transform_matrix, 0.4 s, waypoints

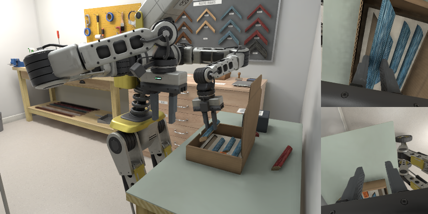R 333 -339 221, 0 0 -100, -100 -7 0, 40. L 333 4 80, 18 6 -98, 98 6 19, 21. Base. Camera 647 -805 417, -55 79 -29, 82 57 -1
right matrix: 0.069 -0.998 -0.003 0.333 -0.998 -0.069 0.003 -0.339 -0.003 0.003 -1.000 0.221; gripper: 0.040
left matrix: -0.071 0.980 0.184 0.333 0.997 0.061 0.055 0.004 0.043 0.188 -0.981 0.080; gripper: 0.021
base: 0.000 0.000 0.000

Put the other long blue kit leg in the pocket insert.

right matrix: 0.069 -0.998 -0.003 0.333 -0.998 -0.069 0.003 -0.339 -0.004 0.003 -1.000 0.221
left matrix: -0.070 0.980 0.186 0.337 0.997 0.061 0.053 -0.014 0.041 0.189 -0.981 0.042; gripper: 0.000
